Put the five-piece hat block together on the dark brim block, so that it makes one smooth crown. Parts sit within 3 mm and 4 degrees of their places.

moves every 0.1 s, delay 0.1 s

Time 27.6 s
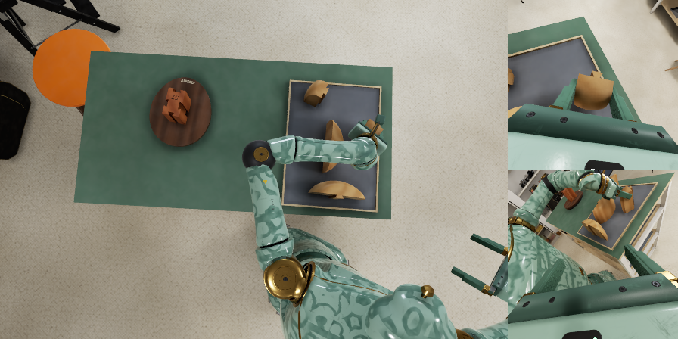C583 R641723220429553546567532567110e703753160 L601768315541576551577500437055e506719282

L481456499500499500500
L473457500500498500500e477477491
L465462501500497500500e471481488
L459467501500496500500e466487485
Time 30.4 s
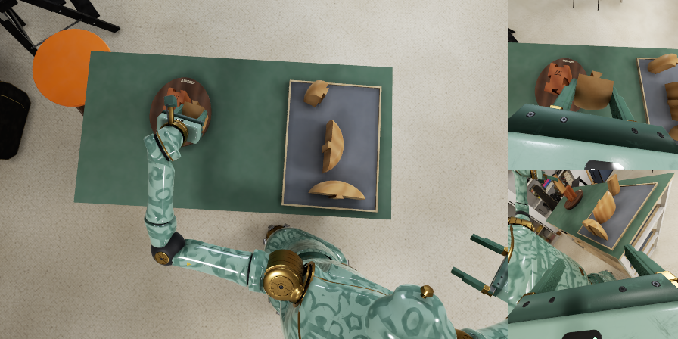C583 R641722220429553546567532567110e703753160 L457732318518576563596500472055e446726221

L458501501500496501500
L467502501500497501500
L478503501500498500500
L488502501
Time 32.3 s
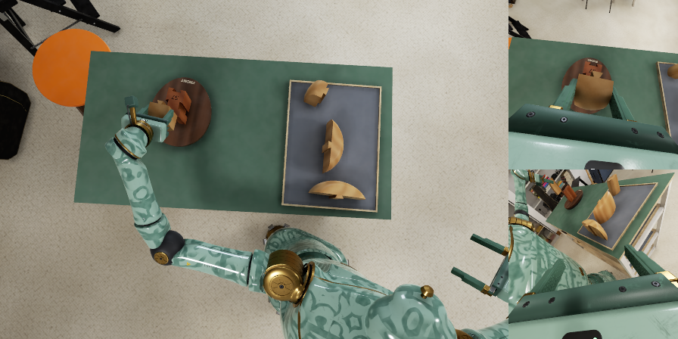C583 R641722220429553546567532567110e703753160 L435734319514576564598501478055e446725222

L500507499500500499500
L499508500
L499509500
L500509499501500500500
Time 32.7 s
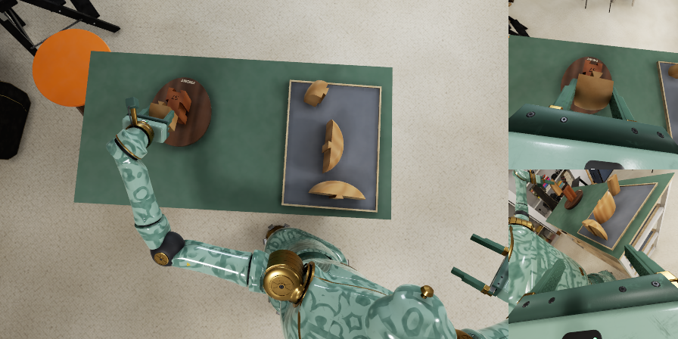C583 R641722220429553546567532567110e703753160 L435736319514576564598500478055e446726221

L500507499
L500505499
L500504500
L500502500
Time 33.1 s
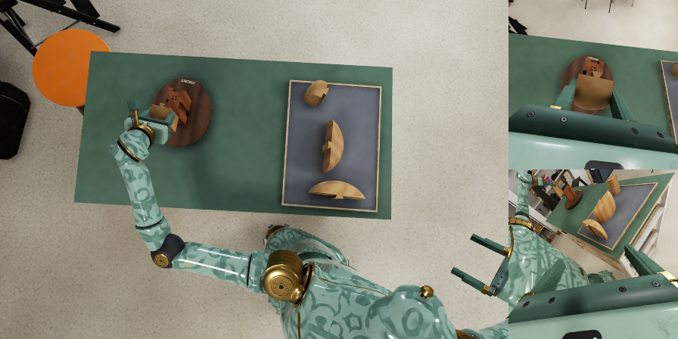C583 R641722220429553546567532567110e703753160 L435740319515575564598500478055e445727219

hold
hold
L500499499
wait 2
L500505499
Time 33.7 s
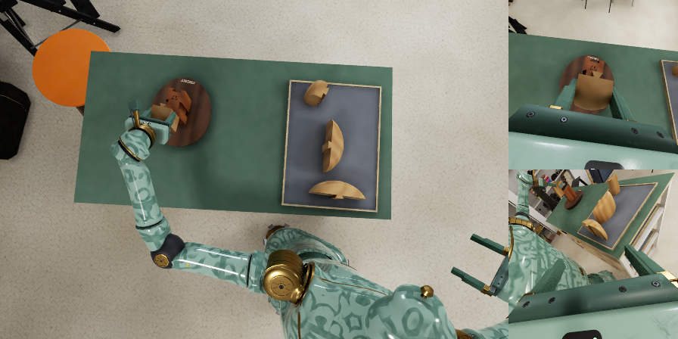C583 R641722220429553546567532567110e703753160 L435741319515575564598500478055e445727219

L500512499e500506499
L500519500e501510496
L500525500499500500500e501510495
L500530499
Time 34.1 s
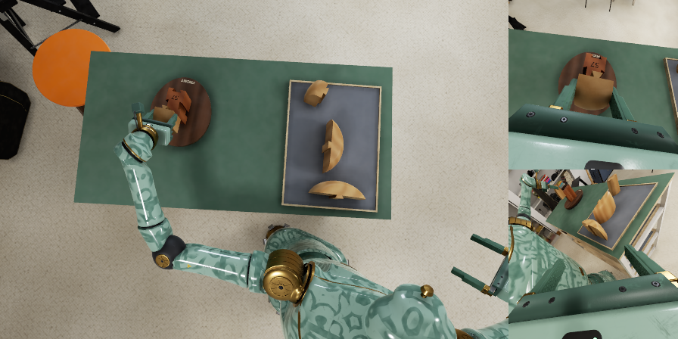C583 R641722220429553546567532567110e703753160 L435748319515575564598500478055e446730218

L500532499
L500528499
L500524499
L500516499
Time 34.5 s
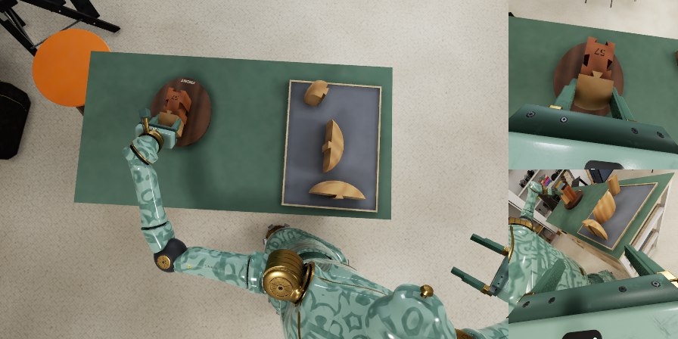C583 R641722220429553546567532567110e703753160 L435761319515575564598500478055e446733215

L500509499
hold
hold
hold
L500501500500500500522
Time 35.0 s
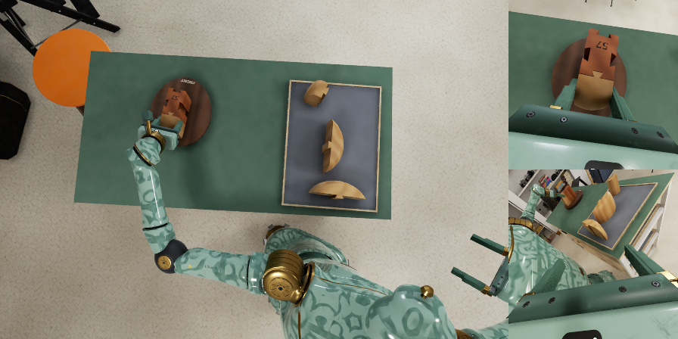C583 R641722220429553546567532567110e703753160 L435765319515575564598500478055e446735214

hold
hold
hold
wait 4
L500493499e500500501
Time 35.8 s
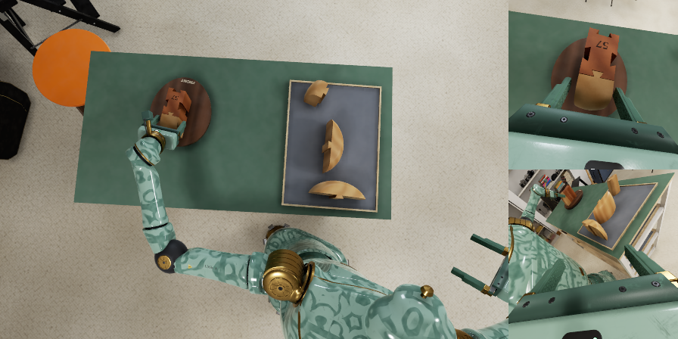C583 R641722220429553546567532567110e703753160 L435765319515575564598500478077e446735214

L500485499e500499502
L500477500e500496503
L502474500500499500500
L508477502500497500500
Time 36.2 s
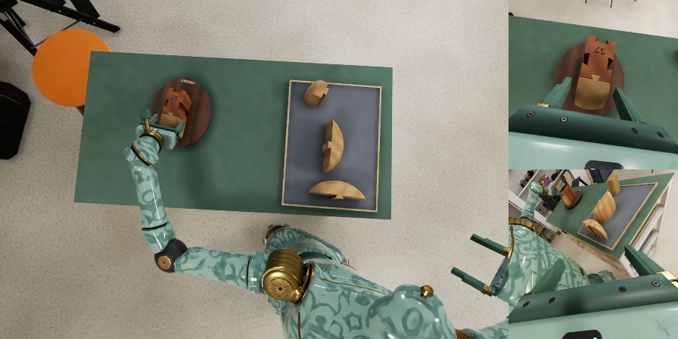C583 R641722220429553546567532567110e703753160 L435759319515575564598500478077e446734215

L515483504500495500500
L527490507500492500500
L537495510501488500500
L544498511501486500500e501500506
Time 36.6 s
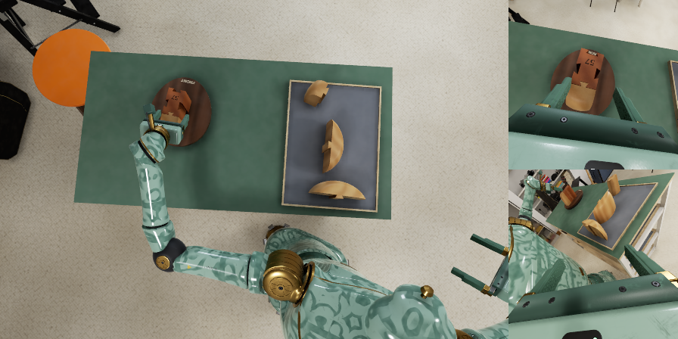C583 R641722220429553546567532567110e703753160 L442752321509575565599500486077e446732216

L547499512501486499500e502496515
L547499512501485499500e503492521
L547500512501485500500
L548500512501485500500
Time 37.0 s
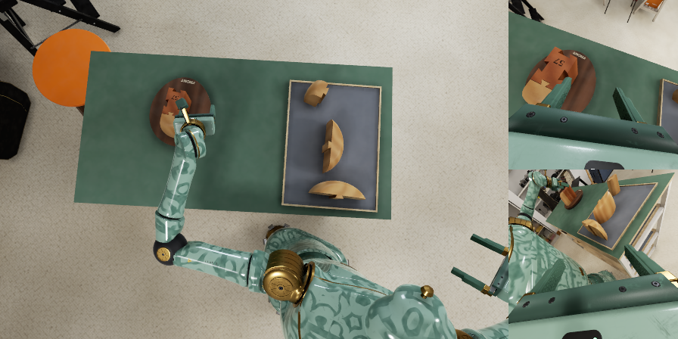C583 R641722220429553546567532567110e703753160 L462751326495574567600500508077e446730222

L548500511501485499500
L548499511501485499500
L548500511501485500500
L548500511501485500500
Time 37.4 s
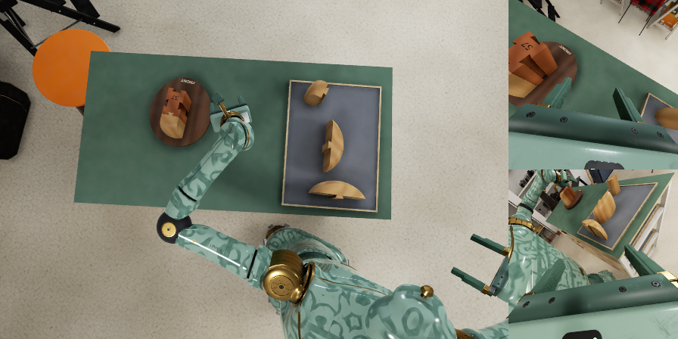C583 R641722220429553546567532567110e703753160 L484751331479573565595499531077e451721239

L548500510501485500500
L548500510500485500500e541477547
L549500510500486500500e548477545
L550500509500486500500e553475540
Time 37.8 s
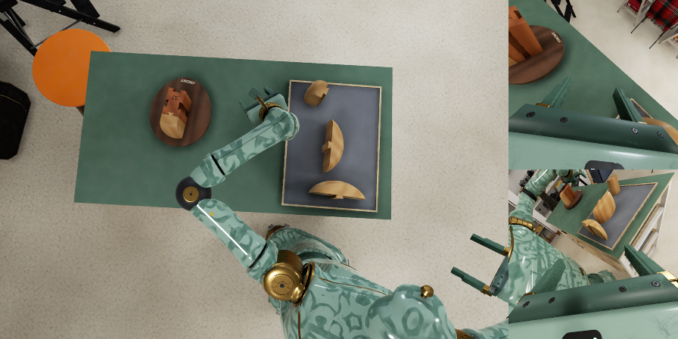C583 R641722220429553546567532567110e703753160 L505752336464572559585500552077e466712260

Re500500499 L549501509500486500500e559472534
L548499509501485501500e563474527
L548499509500485501500e567484523
L549500509500486500500e568490517
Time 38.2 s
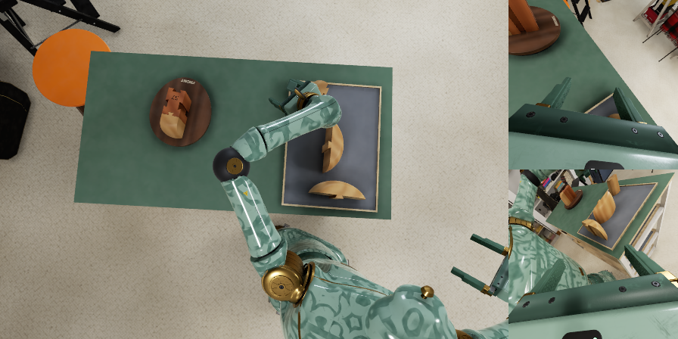C583 R641723220429553546567532567110e703753160 L526752341450571550571500571077e492700276

L548501508500486500500e570496511
L544502507500487500500
L539504506500489500500
L531507505500491500500
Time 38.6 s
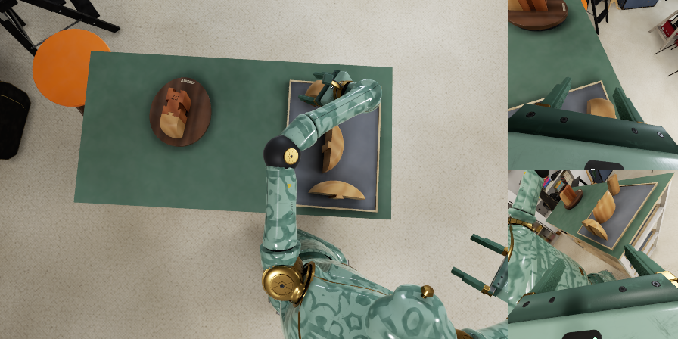C583 R641723220429553546567532567110e703753160 L546752345440570538553500585077e523699281

L523509504500494500500
L513509502501497500500
L506508501501499500500
hold
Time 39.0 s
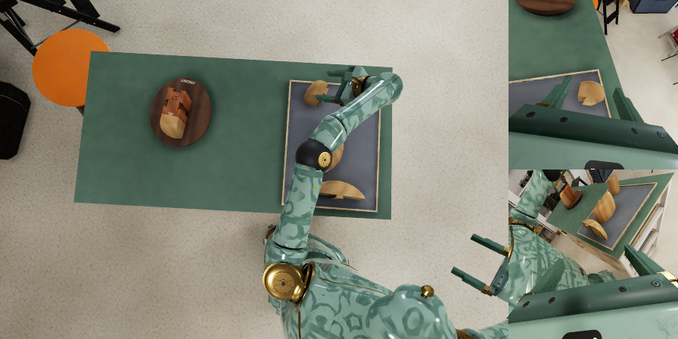C583 R641723220429553546567532567110e703753160 L557755347436570531544500590077e541705281

L500501500
L500500500500500500500
hold
hold
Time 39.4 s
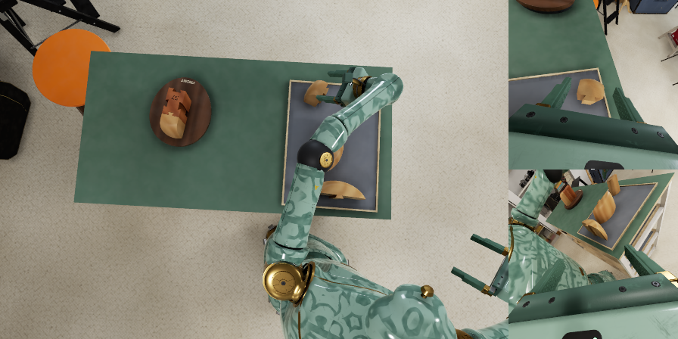C583 R641722220429553546567532567110e703753160 L558756347436570531543499590077e542706280

L499499499
hold
hold
L498503501
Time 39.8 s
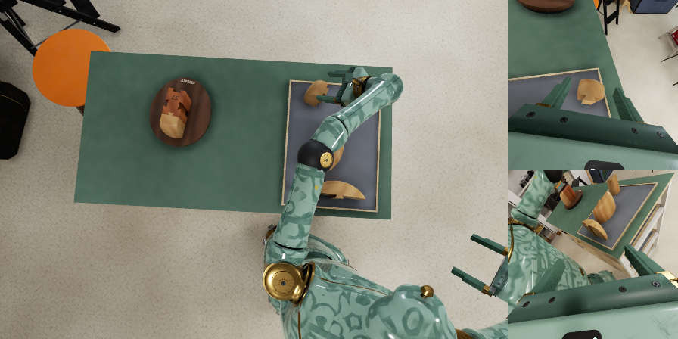C583 R641723220429553546567532567110e703753160 L558756347436570531543500590077e542706281

L495508502
L492514503
L490518504
L489519505
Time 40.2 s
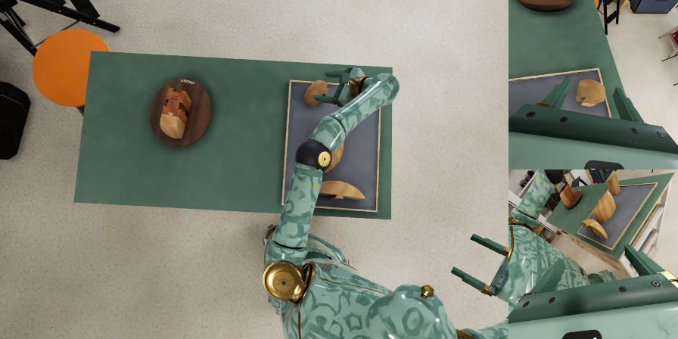C583 R641723220429553546567532567110e703753160 L556760348436570531543500590077e540708281

L490517504
L493513502
L496508501
hold
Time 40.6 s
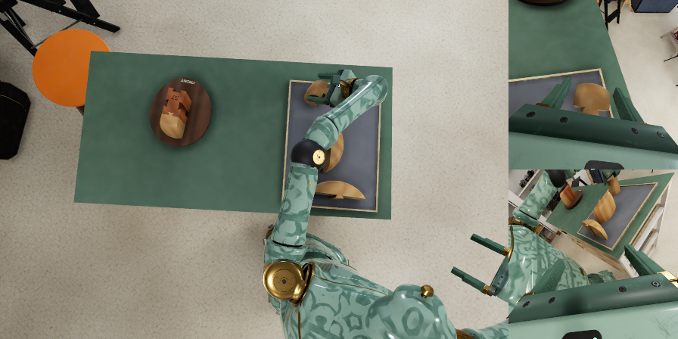C583 R641723220429553546567532567110e703753160 L552768350436570531543500590077e538713282

hold
L500499500500500500460
L500499500500500500460
L500500499500500500460
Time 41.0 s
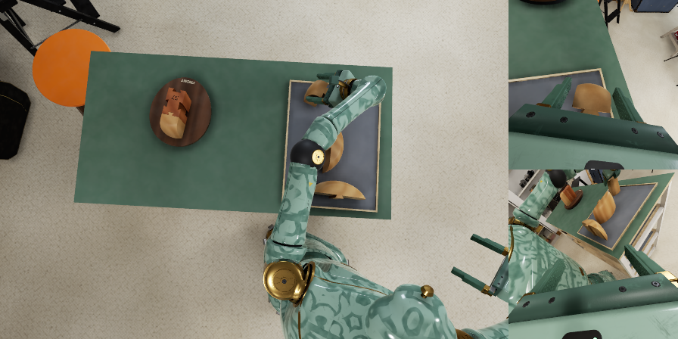C583 R641722220429553546567532567110e703753160 L551768350436570531544500590063e538714282

L500500499500500500490
L499500499500500500490
L499500499500500500490
hold
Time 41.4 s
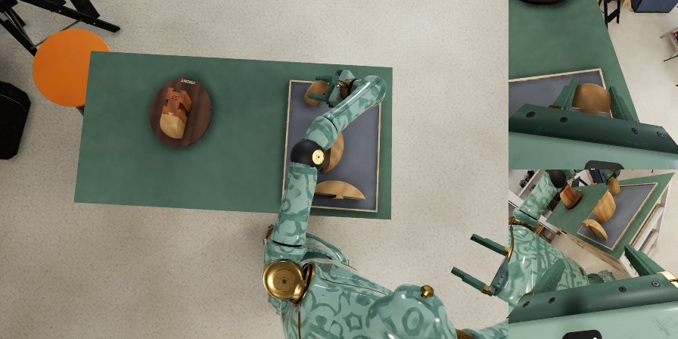C583 R641723220429553546567532567110e703753160 L551768350436570532544500590055e538714282

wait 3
L500493500
L499484500
L496469500500501500500
L491457500500503500500
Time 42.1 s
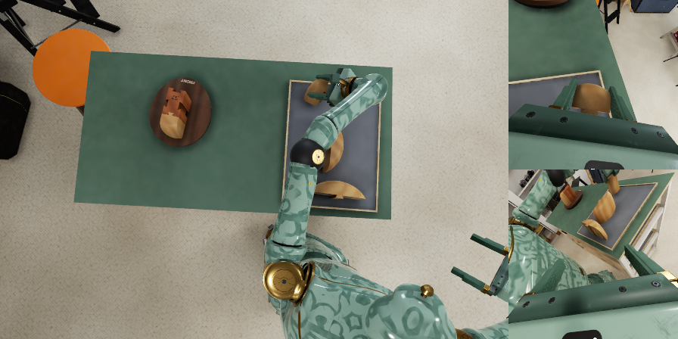C583 R641723220429553546567532567110e703753160 L551764350436570531544500590055e538712282

L484452500501506500500
L476453501501508500500
L467459502500511500500
L461465502500513500500
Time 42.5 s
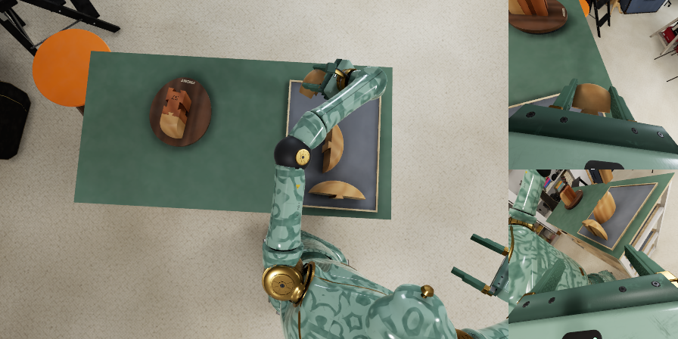C583 R641723220429553546567532567110e703753160 L543744351439570538553499585055e526698281

L456471502500515500500
L454477502500516500500
L451483503500516500500
L450488503500516500500
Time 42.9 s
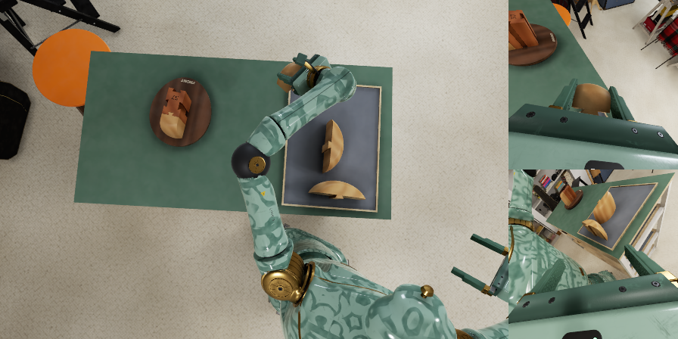C583 R641722220429552546567532567110e703753160 L523733352450570551572500570055e501691275

L450492502500517501500
L450494501500518501500
L449496501500518500500
L449498501500517500500
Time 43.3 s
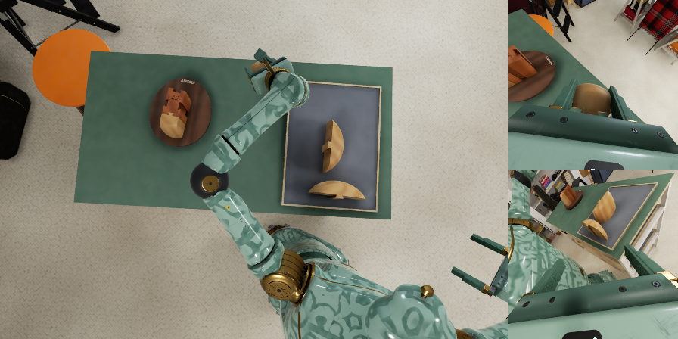C583 R641722220429552546567532567110e703753160 L501730353466570562588501548055e476696265

L449499501500517500500
L449498501500517500500
L449499500500517500500
L450499500501518500500
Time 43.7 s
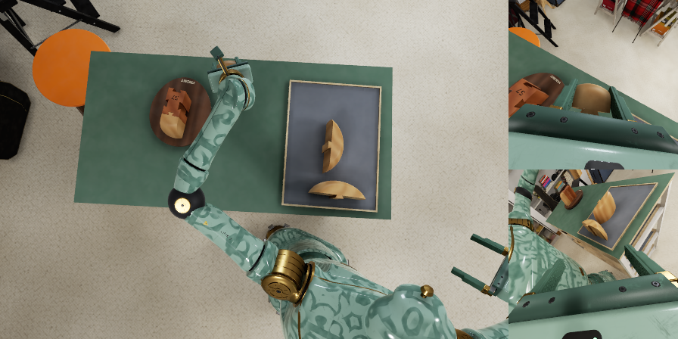C583 R641722220429553546567532567110e703753160 L479730353484571569597500523055e460708253

L451499500501518500500
L452500499500517501500
L456500499500516501500
L461501499500514501500
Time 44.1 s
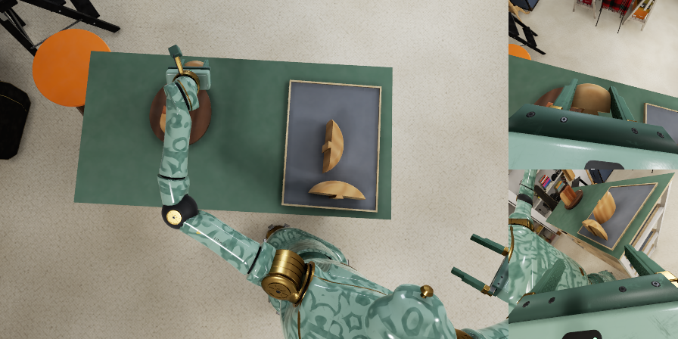C583 R641722220429553546567532567110e703753160 L457731353503571570600500496055e455715246

L469502500500511501500
L477503500500509501500
L485502499500506501500
L491502499500503500500
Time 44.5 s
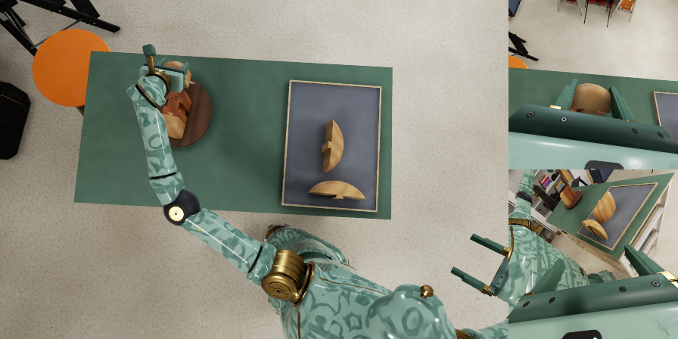C583 R641722220429553546567532567110e703753160 L444732353514571569598500480055e457712248

L496501499
hold
hold
hold
hold
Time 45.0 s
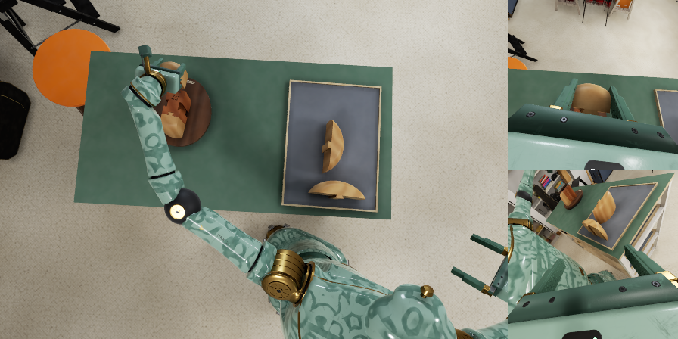C583 R641722220429553546567532567110e703753160 L443733353515571569598500478055e457712249

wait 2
L500504500
L499510500
L499512500501500500500
L499510500
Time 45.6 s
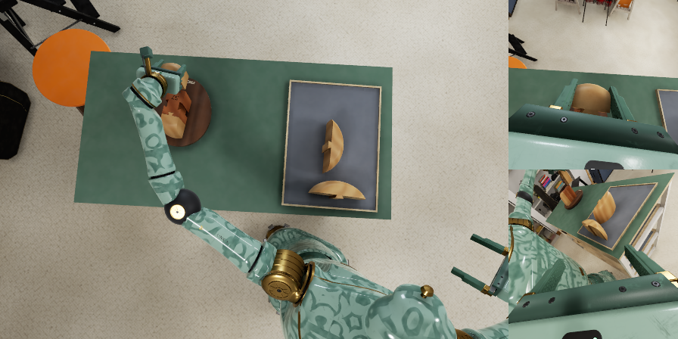C583 R641723220429553546567532567110e703753160 L442736353515571569598500478055e457713249

L500508499
L500506499
L500503499
hold
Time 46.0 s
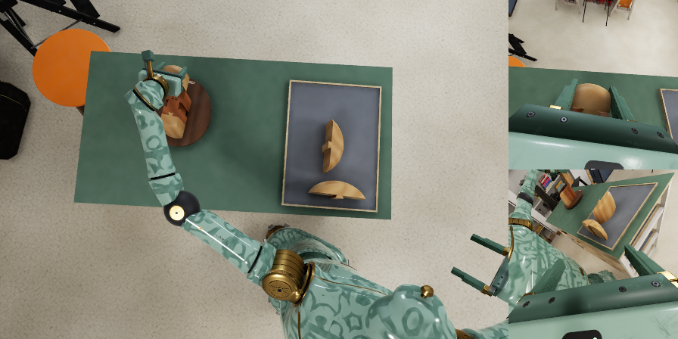C583 R641722220429553546567532567110e703753160 L442740353515571569598500478055e456714248

hold
hold
hold
L500504499
L499511499
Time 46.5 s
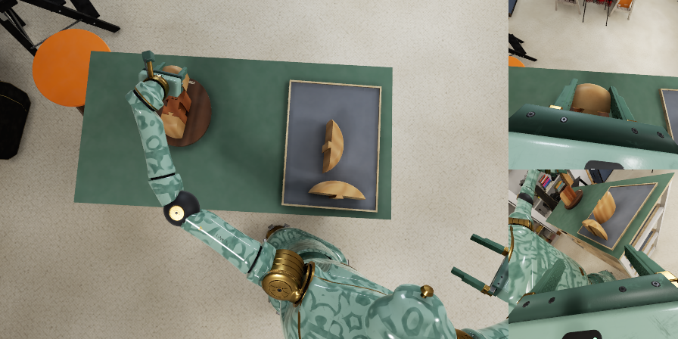C583 R641722220429553546567532567110e703753160 L442740353515571569598500478055e456715248

L499519499
L499525499
L499530499499500500500
L500531499
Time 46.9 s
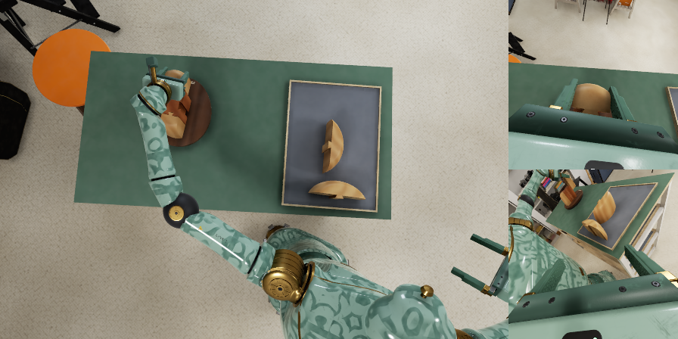C583 R641722220429553546567532567110e703753160 L442750353515571569598500478055e455717246

L500528499
L500523498
L500516499
L500510499
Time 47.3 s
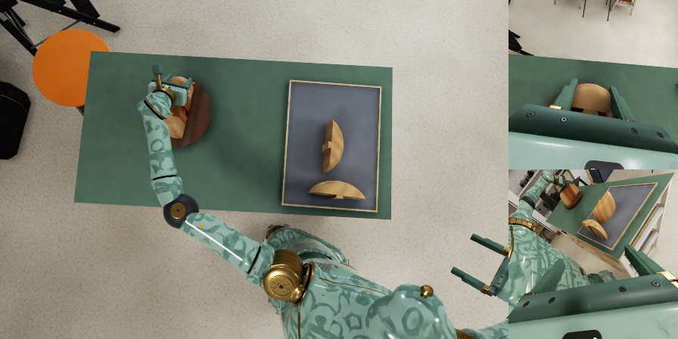C583 R641722220429553546567532567110e703753160 L442762353515571569598500478055e455719246

hold
L500500499
L500500499500500500500
hold
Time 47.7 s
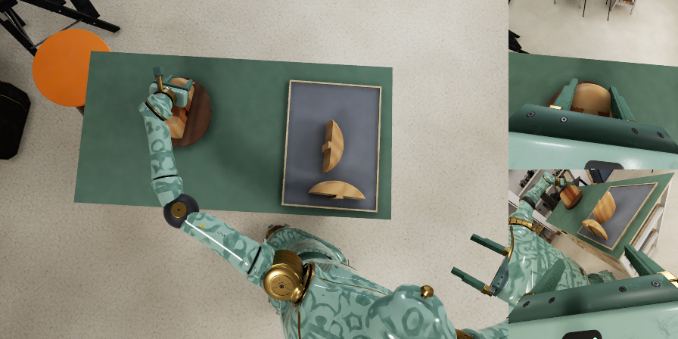C583 R641722220429553546567532567110e703753160 L442764353515571569598500478055e455719246

hold
L499500500500500500522
hold
hold
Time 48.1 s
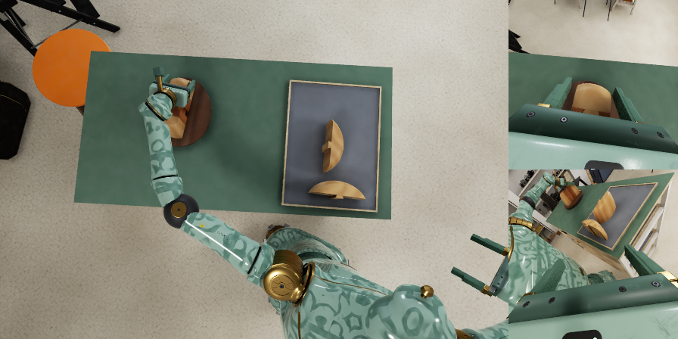C583 R641723220429553546567532567110e703753160 L442764353515571569598500478077e455719246

hold
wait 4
L500493499
L501485499
L503479499500501500500
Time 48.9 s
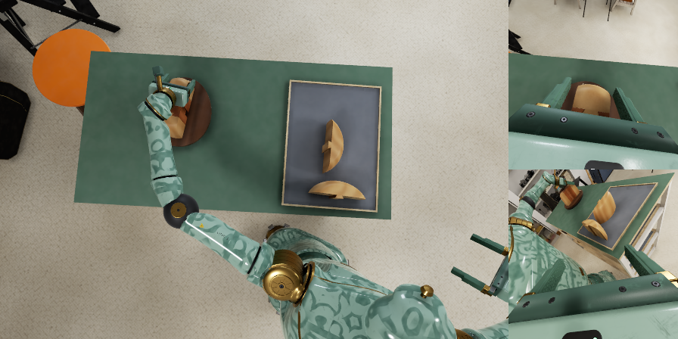C583 R641723220429553546567532567110e703753160 L442762353515571569598500478077e455719246

L507476499500503500500
L519480500500506500500
L531486499500511500500
L542492496500515500500
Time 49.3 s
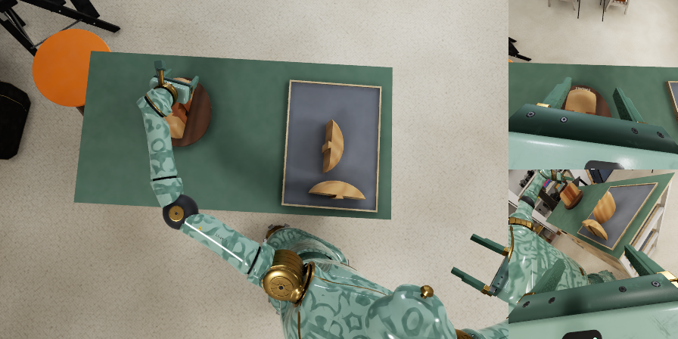C583 R641722220429553546567532567110e703753160 L448753353520571568596500471077e455718245

L550497493500517500500
L553499489500518500500
L553500485500519500500
L552500481500518499500
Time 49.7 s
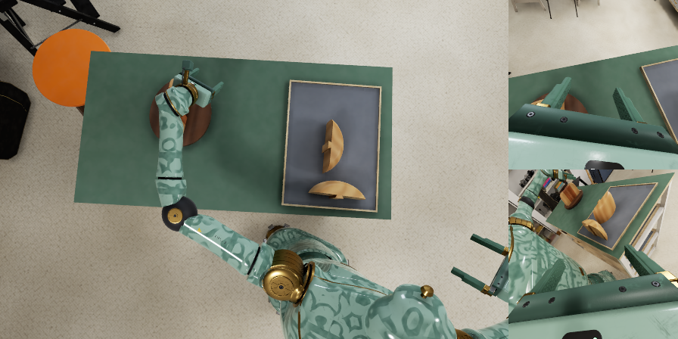C583 R641723220429553546567532567110e703753160 L470752349536571560585501448077e454719244

L552499478499518499500
L550500475499517499500
L549500473500517499500
L547500470500517499500
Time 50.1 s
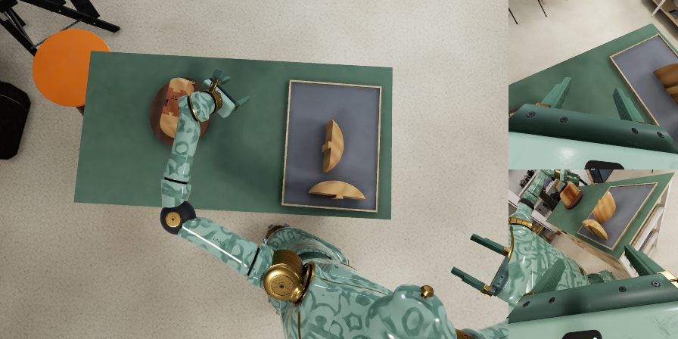C583 R641723220429553546567532567110e703753160 L493752340551571549569500428077e453720242

Re500500499 L546500468499516500500e498506497
L544500467499515500500
L546499464500516499500
L543501463499515499500
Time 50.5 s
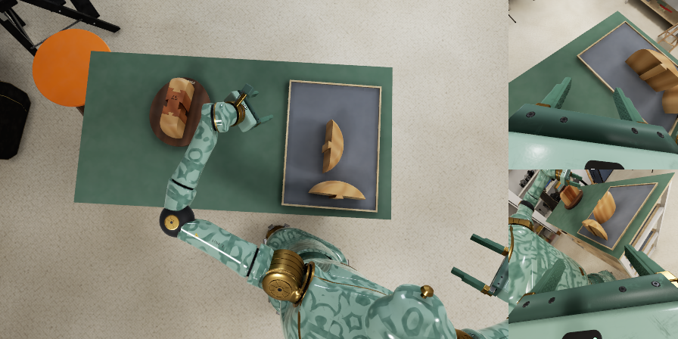C583 R641723220429553546567532567110e703753160 L513752326561571535550500413077e452721240

L541501462499514500500
L539500462499514500500
L538500461499514499500
L538500460500513499500
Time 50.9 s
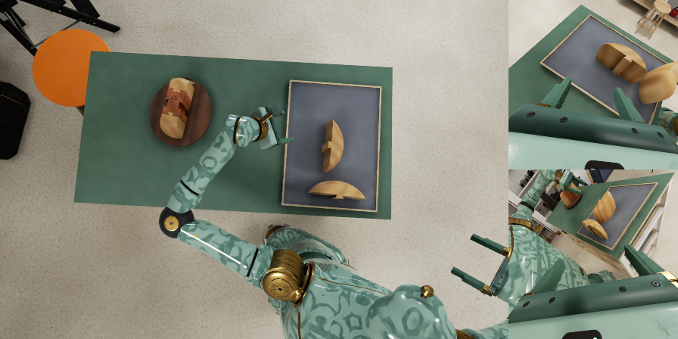C583 R641723220429553546567532567110e703753160 L531752310567571521531500405077e452722240

L538500458500513499500
L536500457499512500500
L535500458499512500500
L534501458499512499500
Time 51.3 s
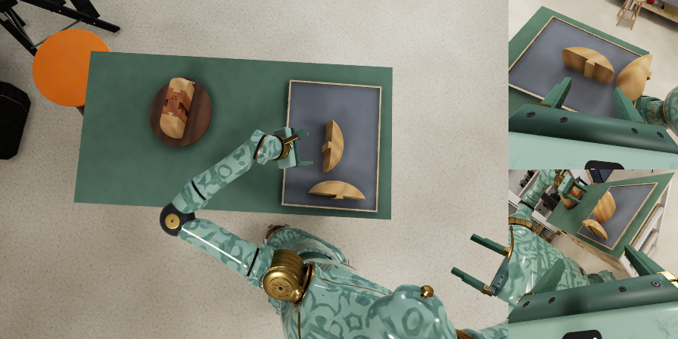C583 R641722220429553546567532567110e703753160 L547752291570571509512500401077e452720241

L534502457499511499500
L532502458500511500500
L529504460500510500500
Re500500500 L524506467499508499500e510490514
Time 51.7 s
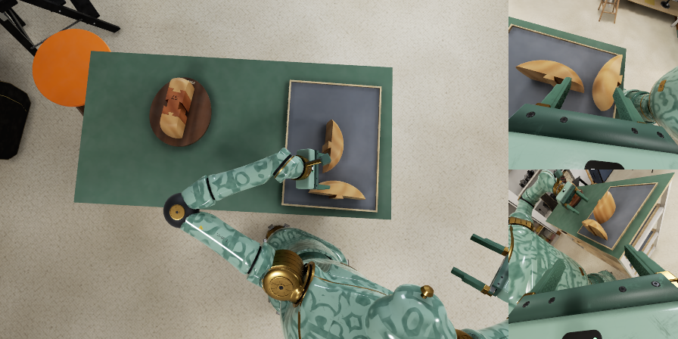C583 R641722220429553546567532567110e703753160 L561753273570571497495500400077e455717247

L518508474499506499500e509490512
L511508484499504499500
L505507491
L502504496500501500500
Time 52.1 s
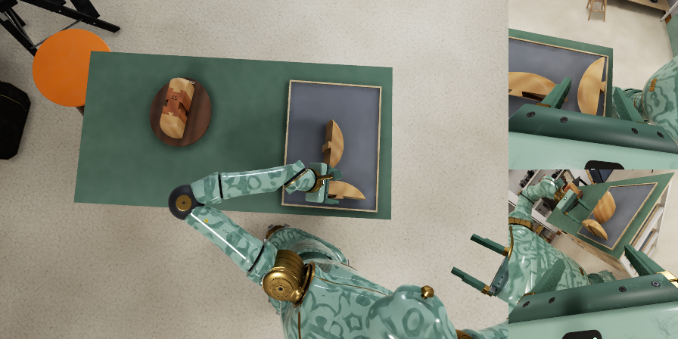C583 R641723220429553546567532567110e703752160 L568756264570571491488499401077e459714252

hold
hold
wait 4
L499500500
hold
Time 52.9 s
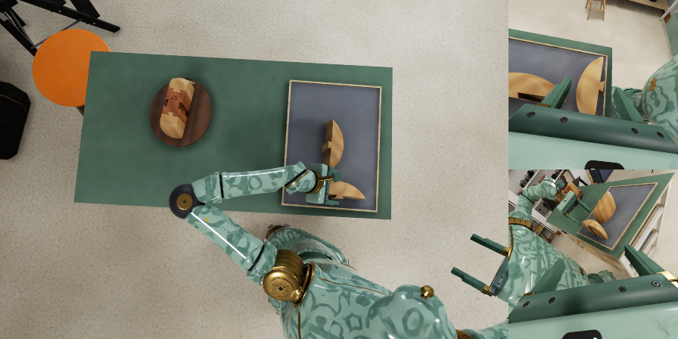C583 R641722220429553546567532567110e703752160 L569757263570571490487499401077e460714252

L500500500
hold
hold
L502504500
L504508499
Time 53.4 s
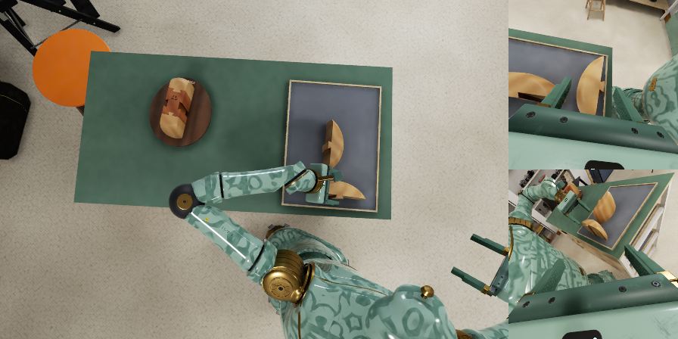C583 R641722220429553546567532567110e703752160 L569757263570571490487499401077e460714252

L507514499
L510519499500500499500
L510520499
L509517499
